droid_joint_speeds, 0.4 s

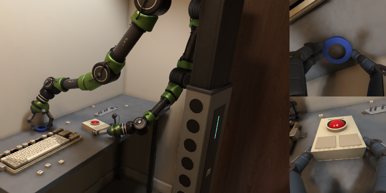R joints -78 10 45 -110 -40 -130, 370 197 824, 94 -4 -34, -4 -100 0, 89, tips 0 -52 145, 12 54 147, -12 54 147. L joints 14 26 49 -38 -56 -110, 613 413 821, 0 -1 -100, 38 93 -1, 51, tips 0 34 144, 12 -34 146, -12 -35 146. Torso joints 748. Base. Camera -537 1038 1417, 58 -76 -30, -78 -62 8

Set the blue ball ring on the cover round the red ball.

[0.00, 0.00, 0.00, 0.00, 0.00, 0.00, 0.41, 0.000, 0.000, 0.000, 0.000, 0.000, 0.000, 0.000, 0.000, 0.000, -0.17, -0.37, 1.05, 0.07, -0.82, -0.04, 0.71, 0.000, 0.000, 0.000, 0.000, 0.000, 0.000, 0.000, 0.000, 0.000, 0.000, 0.000, 0.000, 0.000]
